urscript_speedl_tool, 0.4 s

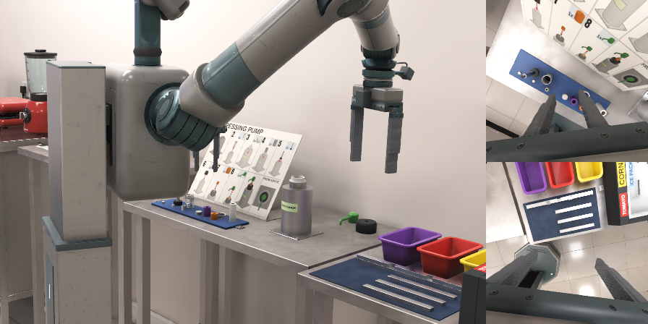R 294 283 1507, 0 100 0, 39 0 -92, 128. L -108 449 2207, 1 100 0, 99 -1 -12, 50. Base. Camera 602, 0 19 98, 100 -3 0

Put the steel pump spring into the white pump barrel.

speedl(in_tool([0.000, -0.001, 0.000, 0.00, 0.00, 0.00]), a=5) # right
rq_move(0) # right
speedl(in_tool([0.053, -0.087, 0.124, -0.01, 0.00, -0.18]), a=5) # left
rq_move(155) # left
set_base([0.000, 0.000, 0.000])
